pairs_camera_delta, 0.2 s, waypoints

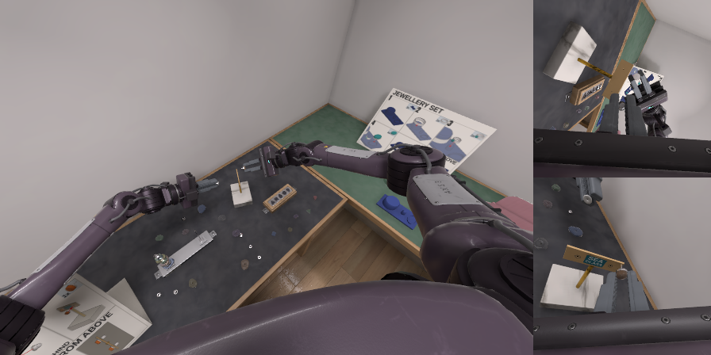R -77 -40 788, -89 20 41, -20 -98 3, 13. L -195 22 723, 76 -24 60, 7 -89 -44, 8. Base. Head -15 52. Camera 1602, 0 -61 -79

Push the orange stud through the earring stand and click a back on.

R: position x=+0 y=+0 z=+0 grip=-13 | L: position x=+30 y=-10 z=+22 rotation rx=-7.1 ry=+0.0 rz=-11.8 grip=-8 | base forward=+0 left=+0 turn_left=+0.0 | head pan=+0.4 tilt=-0.3
